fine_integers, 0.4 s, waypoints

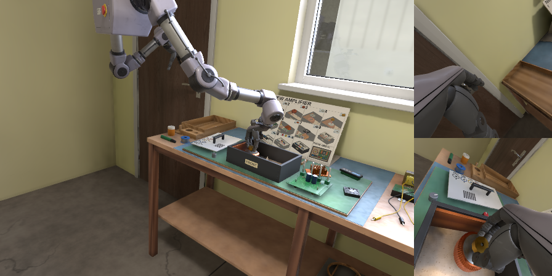R 460 -384 77, -1 0 -100, 24 97 0, 27, tips 15 25 124, 22 67 126, 5 66 125, -11 40 66, -27 38 59. L 441 320 353, 0 0 -100, -100 0 0, 96, tips 15 12 123, 26 -105 124, 5 -106 125, -16 -106 122, -40 -102 103. Base. Camera -432 -1283 536, 55 77 -32, 83 -56 7
46030,-38435,7739,-3770,-31118,-5,2667,1472,2492,12440,2225,6699,12559,500,6620,12549,-1129,3990,6596,-2715,3806,5906,44051,31990,35345,22218,-22190,-27,9600,1504,1203,12307,2592,-10547,12442,500,-10623,12529,-1612,-10634,12168,-3973,-10204,10317,0,0,0

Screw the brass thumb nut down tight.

46058,-38378,7571,-15286,-27410,58,928,1654,4245,12035,2126,5907,12345,500,5968,12281,-1129,3990,6296,-2715,3806,5606,43965,32027,35338,22219,-22189,-36,9600,1500,1195,12309,2592,-10541,12444,500,-10617,12531,-1612,-10633,12168,-3972,-10201,10319,7,-15,1
